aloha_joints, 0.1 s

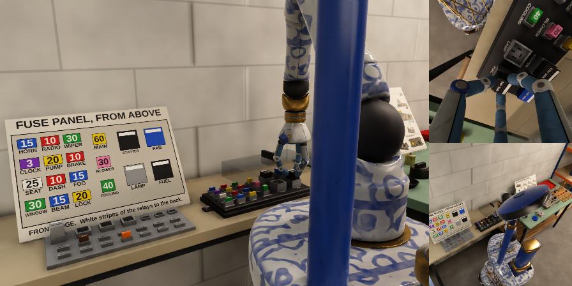R joints -5 26 -22 118 15 39 -38, 448 -93 70, 0 0 -100, 98 20 0, 24, tips 0 -16 145, 19 11 146, -19 12 146. Torso joints 525. Base. Camera -384 394 376, 94 -27 -22, -29 -96 -3
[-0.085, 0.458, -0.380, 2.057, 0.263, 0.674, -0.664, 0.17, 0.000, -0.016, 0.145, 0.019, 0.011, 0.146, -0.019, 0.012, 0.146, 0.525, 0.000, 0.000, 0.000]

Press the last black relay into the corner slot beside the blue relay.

[-0.080, 0.472, -0.373, 2.057, 0.271, 0.661, -0.669, 0.07, 0.000, 0.000, 0.137, -0.011, -0.002, 0.128, 0.010, -0.001, 0.128, 0.525, 0.000, 0.000, 0.000]
